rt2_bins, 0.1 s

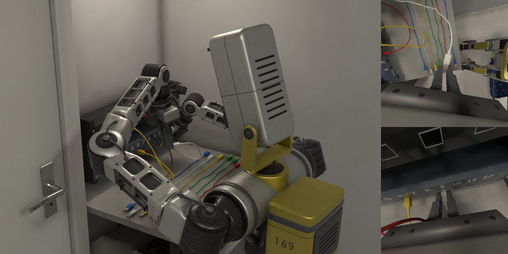R 651 -320 90, 64 8 -77, 12 -99 0, 13. L 404 -77 227, -4 -17 -98, -95 30 -1, 10. Base. Camera -526 983 832, 58 -73 -37, -78 -63 0

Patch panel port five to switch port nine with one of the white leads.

0 129 128 128 128 127 128 255 128 128 128 128 128 128 254 128 128 128
